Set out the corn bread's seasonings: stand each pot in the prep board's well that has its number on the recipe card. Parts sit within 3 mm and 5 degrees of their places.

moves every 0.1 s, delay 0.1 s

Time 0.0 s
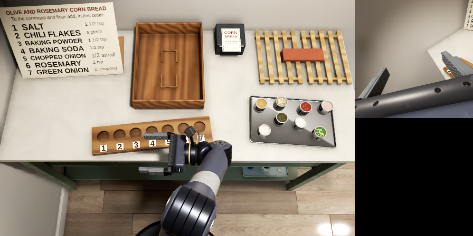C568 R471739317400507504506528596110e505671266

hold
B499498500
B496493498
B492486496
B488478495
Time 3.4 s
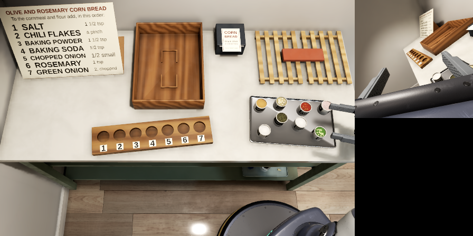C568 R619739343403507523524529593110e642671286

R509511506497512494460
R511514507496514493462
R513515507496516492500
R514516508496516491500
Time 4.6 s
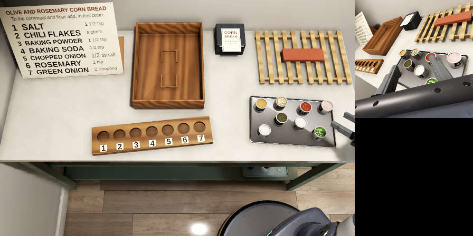C568 R635758352444542571582523552063e636664274

R515514506496516492500
R513513505496515492500
R510510504497511494500
R506506502498507497500
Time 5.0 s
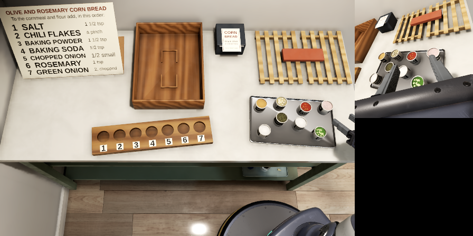C568 R642764355467552579594515529063e632663272

R504504501499504498500
R502501500499502499500
hold
hold
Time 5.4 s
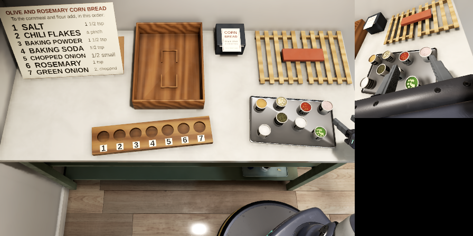C568 R644766355474555580597513522063e631663272

hold
R500506506500503498500
R500514514499506497500
R499522522498508496500
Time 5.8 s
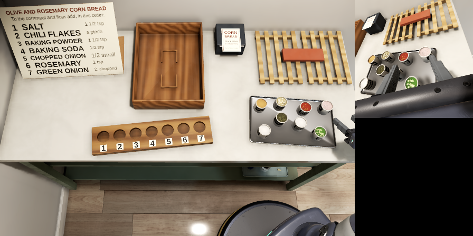C568 R644767356477555580597512520063e631663273

R500527528497511494500
R499529528497512494500
R499526524497511494500
R500519517498508496500
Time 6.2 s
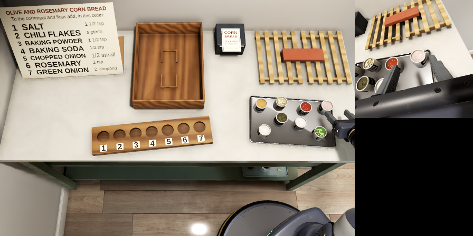C568 R644778367492559580600505506063e632667286

R500510510499505498500
R500505505
R500503503500502499500
hold
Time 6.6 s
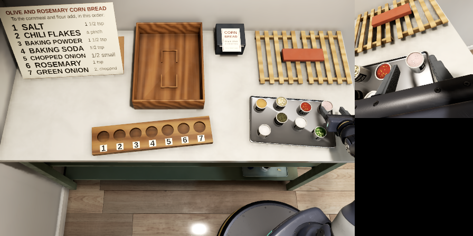C568 R644784372502561579600501497063e631671293

hold
hold
hold
R500509507499500500500
R500518515
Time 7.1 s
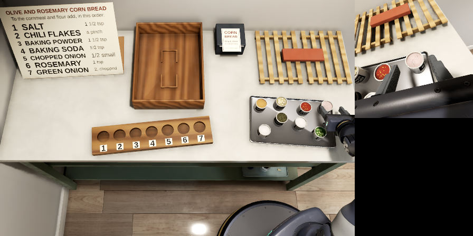C568 R644784373503561579600500496063e630671294

R500519517
R500515513
R500510507
R500505504
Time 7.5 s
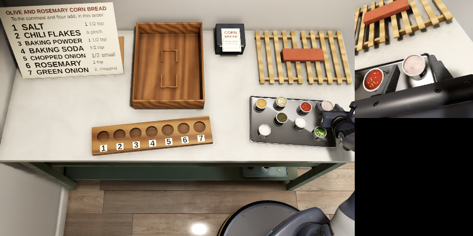C568 R644792380503562578600500496063e632677302

hold
hold
R500499499500500500472
hold
hold
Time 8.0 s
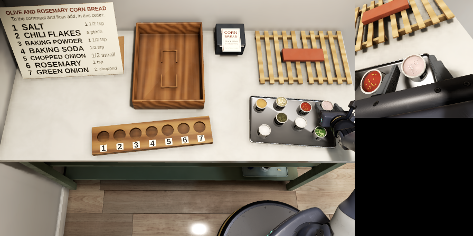C568 R644793380503562578600500496062e632678304

hold
hold
hold
R500498500
R499488500
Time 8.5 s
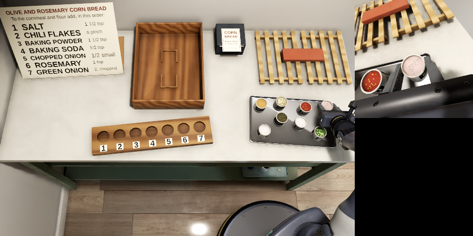C568 R644793380503562578600500496044e632678304

R496476499500499500500
R485467495500496500500
R472463492500494500500
R460469489500492500500
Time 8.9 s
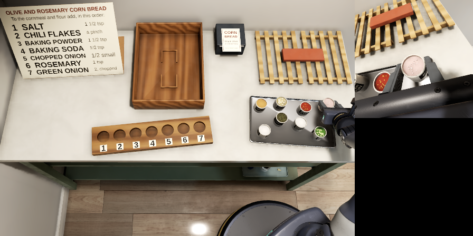C568 R641784380501562578600500499044e629672296

R452477487500490500500
R449486486500488500500
R447492486500487500500
R445496485500487501500
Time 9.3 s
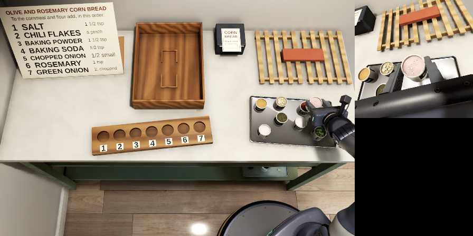C568 R622773374490562578599499513044e620665284

R445498485500487501500
R445500485500486501500
R446500485500486500500
R446500485500486500500
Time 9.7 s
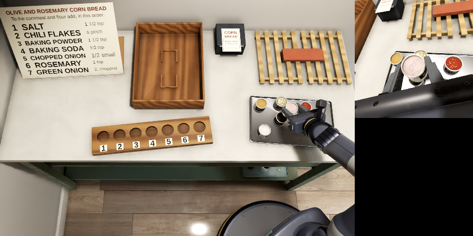C568 R598772368475562574595500532044e614664280

R445500485501486501500
R445500485501486501500
R446500484500486500500
R446500484500486500500
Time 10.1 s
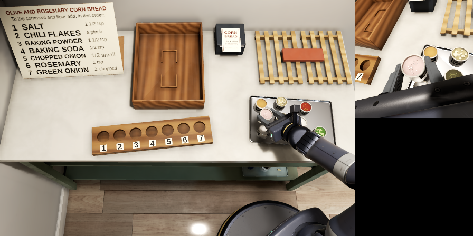C568 R574772361461562568586500550044e607663279

R446500485500486501500
R446501484500486501500
R447500484500487501500
R446500484500487500500
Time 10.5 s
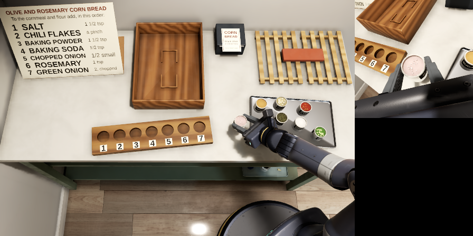C568 R551772355448562558574500567044e601664280

R448500485500488500500
R447500484500488500500
R447499483500489501500
R447499484500489501500
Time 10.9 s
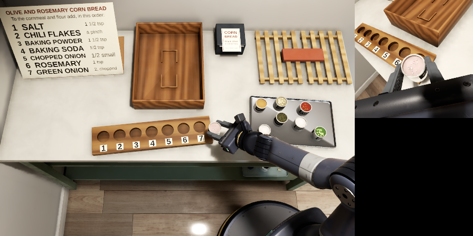C568 R528773348438562548561499579044e592666281

R449500484500490500500
R448500484500490500500
R448499484500490500500
R449499484500491501500
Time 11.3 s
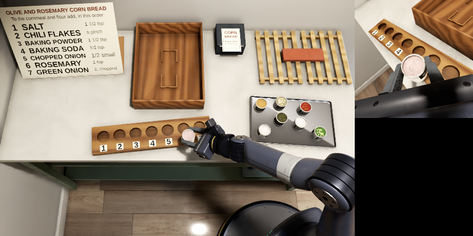C568 R504773341431562538548499588044e582670282

R449499484500492501500
R452499485500492500500
R456498487500493500500
R467498490500495500500
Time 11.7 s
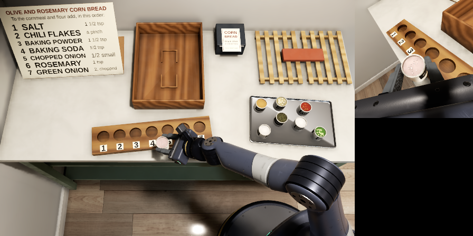C568 R482773334427562529536499593044e572675282

R481498494500497500500
R491498497
R496498498499499501500
hold
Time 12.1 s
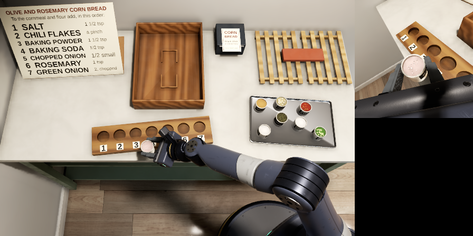C568 R471773331426562525531499595044e566679282

R501499500
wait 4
R502498500
hold
hold
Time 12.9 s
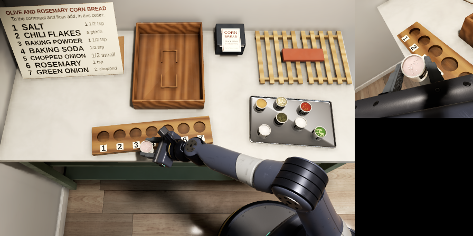C568 R470773331425562524531500595044e566679283

hold
R491499504
R479499509
R465500514
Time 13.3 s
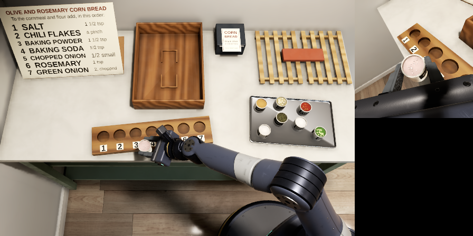C568 R467772332425562524531500595044e566680283

R456498518
R453498520
R451498521
R452501520
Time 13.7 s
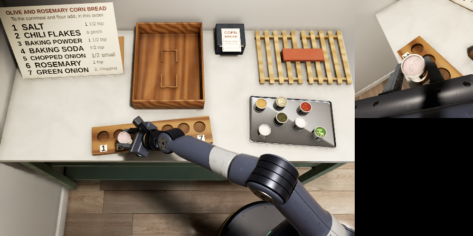C568 R448773340425562524531500595044e555690288

R453506519501500501500
R460517516
R471526512
R484524507
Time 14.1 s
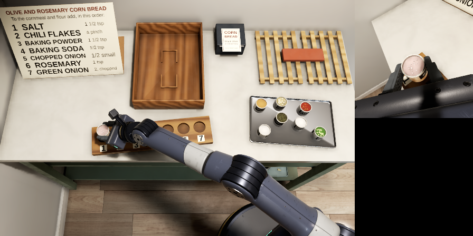C568 R429778348425562524531500595044e543711293

R494519502
R500509500
R502505500
hold
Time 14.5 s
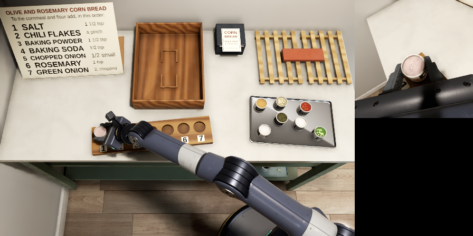C568 R426786349425561524531500595044e539722295

hold
hold
R501500499
R501502498
R501505499
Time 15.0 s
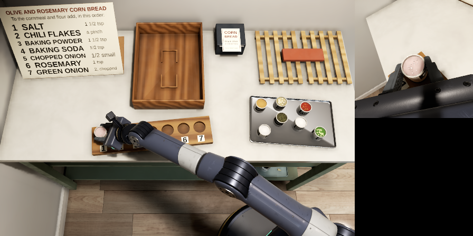C568 R426786349425561524531500595044e539722295

R501508500
R502509500
R502508499
R502505499
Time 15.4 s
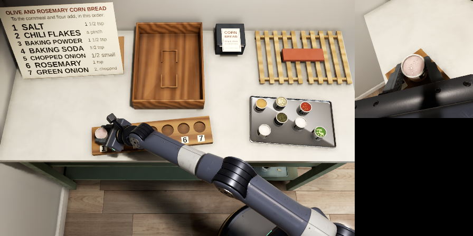C568 R426790349425561524531500595044e539724295

R501503500
R501500500
hold
hold
R501499500500500500510
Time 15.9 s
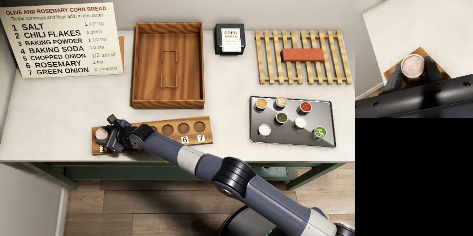C568 R426792349425561524531500595044e538725295

R501499500500500500506
hold
hold
R502492500
R503481500
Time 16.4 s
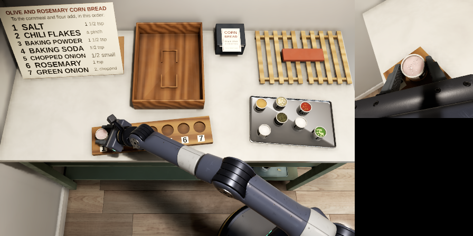C568 R426792349425561524531500595050e538725295

R512474500
R527476502
R542482504499501500512
R551492505
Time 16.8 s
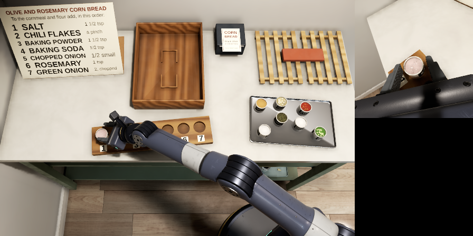C568 R431783349425561524531500595050e542714295

R554498505500502500500
R557500506500503499500
R556499505499503499500
R556499506499503500500
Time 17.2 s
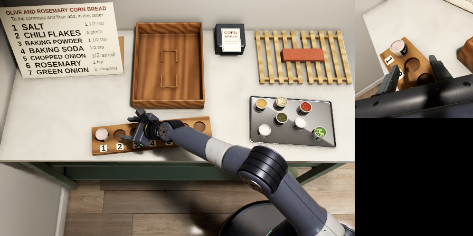C568 R454781352426562527534500594062e554697295

R556500506500503500500
R557500506500504499500
R557499505500505499500
R556499506500505500500
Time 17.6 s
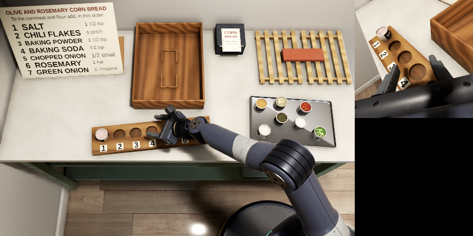C568 R478781355428562530539501592062e566686295

R557500506500506500500
R555500506499507499500
R555500506499507499500
R557500507500508499500
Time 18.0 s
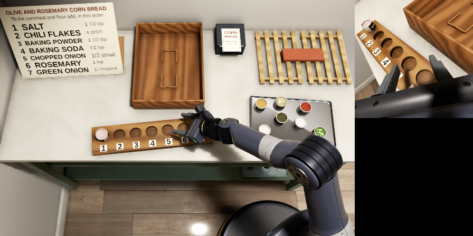C568 R502781357431563536547501588062e577679295

R557500507500509500500
R555499507500509500500
R557500507500510499500
R556500507500511499500
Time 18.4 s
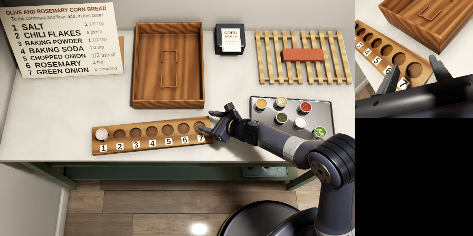C568 R527781360437563544558501581062e588674294

R557499507500512499500
R558500507499512499500
R556500507499513500500
R558500508500514500500
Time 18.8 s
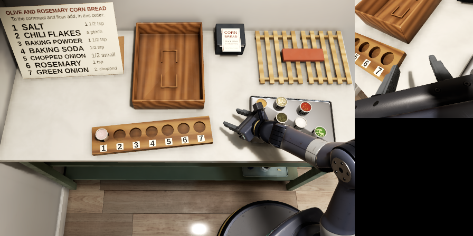C568 R552782363446564554571501570062e598670292

R558500507500514499500
R559500507500515499500
R558499507500516499500
R557500507499516499500
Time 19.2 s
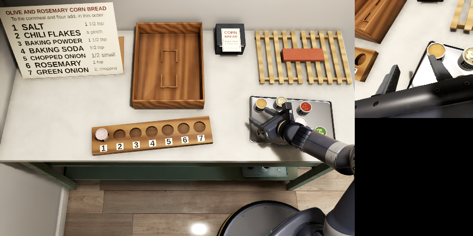C568 R577782366458565564584501554062e608668291

R558501507499516499500
R558501507500516499500
R558501507500517499500
R555501506500516499500
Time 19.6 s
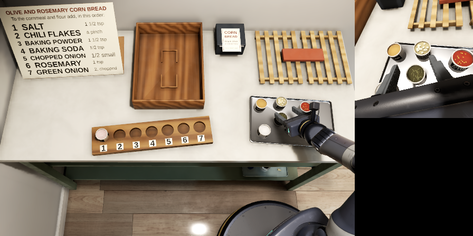C568 R602782369475565571595501532062e616668290

R547502505500514499500
R531502504500509500500
R518502503500505500500
R508502501
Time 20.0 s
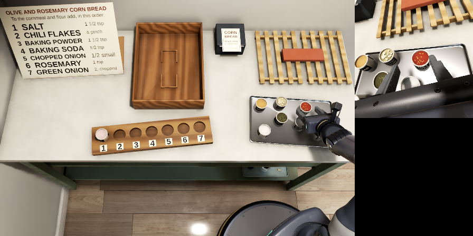C568 R622783371490566575599500513062e621668291

R503502500500501499500
hold
hold
hold
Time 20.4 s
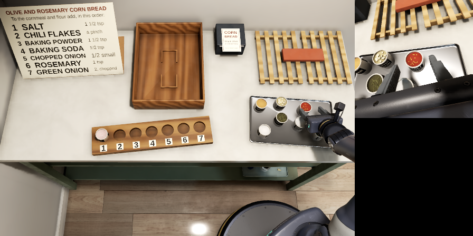C568 R624784371492566575599500511062e622669292

hold
hold
R498499500
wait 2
R500500499
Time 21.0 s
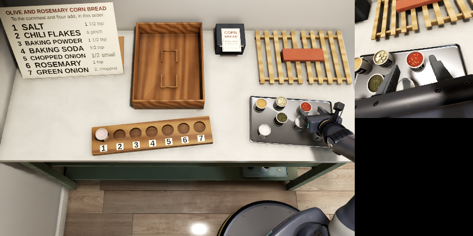C568 R623784371492566575599499511062e622669292

hold
R500501500
R500507505500501501500
R500513510
R499516512
R499515512
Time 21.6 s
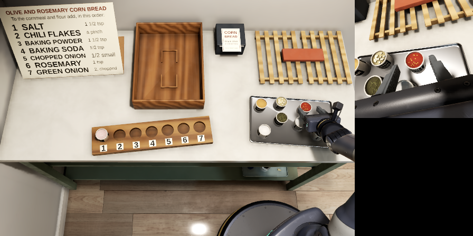C568 R623787373492566575599500510062e622671296

R499512510
R499508507
R499505504
R500503502
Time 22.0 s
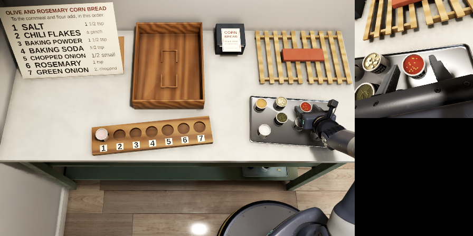C568 R623792378492566575599500510062e623675302

R500502501499500500500
hold
hold
R500499499500500500472
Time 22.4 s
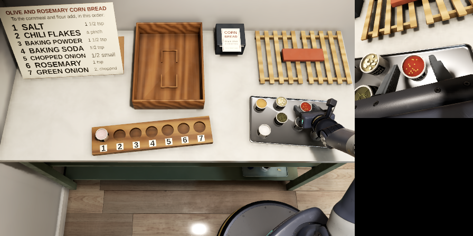C568 R623794379492566574599500510062e623676304

hold
hold
hold
hold
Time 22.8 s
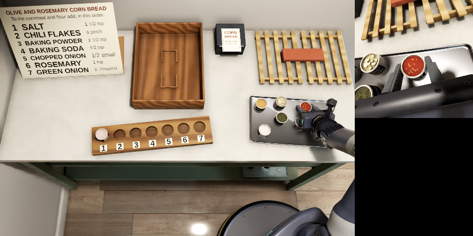C568 R623793379492567574599500510044e623676303

hold
R500497500
R499487499501499500500
R494476499501498500500
R480469496500494500500
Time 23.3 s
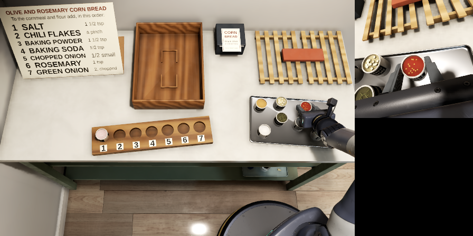C568 R622791379491566575599500511044e623675302

R464467494500488500500
R451474492500484500500
R445486491500482500500
R442494491500482501500
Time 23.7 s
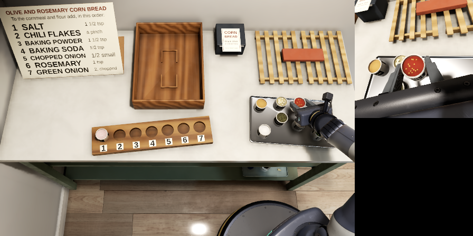C568 R609779377481566572597500526044e617668290

R441498491500482501500
R442499491500482501500
R443500490500483501500
R443500490500484500500
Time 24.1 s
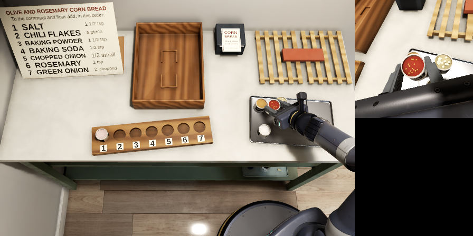C568 R583777373462566565586500551044e610667289

R442500490500484500500
R442500490500484501500
R444500490500486501500
R444499490500487500500
